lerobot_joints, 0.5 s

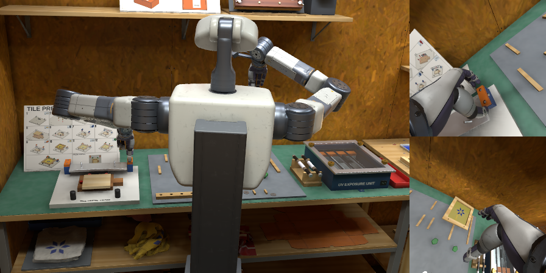R joints 91 33 -67 97 -119 95 -124, 612 -125 405, 0 0 -100, 100 0 0, 96, tips 15 -12 123, 21 106 124, 4 106 125, -13 107 122, -28 104 102. L joints 80 64 -107 93 46 -41 67, 595 397 88, 0 -1 -100, -98 -21 0, 60, tips 15 -9 124, 23 -84 125, 6 -84 125, -10 -40 66, -21 -40 59. Torso joints 820. Base. Camera -1159 2 869, 93 3 -36, 5 -100 4
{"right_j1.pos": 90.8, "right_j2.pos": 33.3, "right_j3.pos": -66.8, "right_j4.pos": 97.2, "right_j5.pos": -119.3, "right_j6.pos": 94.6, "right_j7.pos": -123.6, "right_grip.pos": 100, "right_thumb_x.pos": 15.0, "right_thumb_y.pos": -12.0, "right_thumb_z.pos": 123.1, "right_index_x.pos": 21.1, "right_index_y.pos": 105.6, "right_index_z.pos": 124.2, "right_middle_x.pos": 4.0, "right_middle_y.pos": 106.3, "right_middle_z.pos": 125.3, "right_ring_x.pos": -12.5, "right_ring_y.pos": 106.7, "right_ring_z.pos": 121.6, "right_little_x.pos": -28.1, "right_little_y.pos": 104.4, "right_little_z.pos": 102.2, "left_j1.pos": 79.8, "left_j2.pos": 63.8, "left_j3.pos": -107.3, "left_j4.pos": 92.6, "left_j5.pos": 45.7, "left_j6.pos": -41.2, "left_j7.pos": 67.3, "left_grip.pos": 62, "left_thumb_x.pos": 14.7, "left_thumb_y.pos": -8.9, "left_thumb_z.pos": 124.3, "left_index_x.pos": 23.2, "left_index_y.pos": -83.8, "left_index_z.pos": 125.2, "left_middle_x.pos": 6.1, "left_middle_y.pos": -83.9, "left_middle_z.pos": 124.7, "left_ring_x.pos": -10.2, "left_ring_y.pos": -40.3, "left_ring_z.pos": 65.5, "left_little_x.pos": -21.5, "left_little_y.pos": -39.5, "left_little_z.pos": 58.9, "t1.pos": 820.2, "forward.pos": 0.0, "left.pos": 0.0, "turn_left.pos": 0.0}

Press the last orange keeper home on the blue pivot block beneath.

{"right_j1.pos": 90.8, "right_j2.pos": 33.4, "right_j3.pos": -66.8, "right_j4.pos": 97.2, "right_j5.pos": -119.3, "right_j6.pos": 94.6, "right_j7.pos": -123.6, "right_grip.pos": 100, "right_thumb_x.pos": 14.9, "right_thumb_y.pos": -12.0, "right_thumb_z.pos": 123.1, "right_index_x.pos": 21.1, "right_index_y.pos": 105.6, "right_index_z.pos": 124.3, "right_middle_x.pos": 3.9, "right_middle_y.pos": 106.3, "right_middle_z.pos": 125.3, "right_ring_x.pos": -12.6, "right_ring_y.pos": 106.7, "right_ring_z.pos": 121.6, "right_little_x.pos": -28.2, "right_little_y.pos": 104.3, "right_little_z.pos": 102.2, "left_j1.pos": 80.4, "left_j2.pos": 64.2, "left_j3.pos": -107.2, "left_j4.pos": 93.4, "left_j5.pos": 45.9, "left_j6.pos": -42.4, "left_j7.pos": 66.7, "left_grip.pos": 46, "left_thumb_x.pos": 14.8, "left_thumb_y.pos": -17.2, "left_thumb_z.pos": 124.3, "left_index_x.pos": 23.2, "left_index_y.pos": -74.3, "left_index_z.pos": 125.2, "left_middle_x.pos": 6.1, "left_middle_y.pos": -76.3, "left_middle_z.pos": 124.7, "left_ring_x.pos": -10.3, "left_ring_y.pos": -39.8, "left_ring_z.pos": 65.8, "left_little_x.pos": -21.7, "left_little_y.pos": -39.6, "left_little_z.pos": 58.4, "t1.pos": 820.1, "forward.pos": 0.0, "left.pos": 0.0, "turn_left.pos": 0.0}
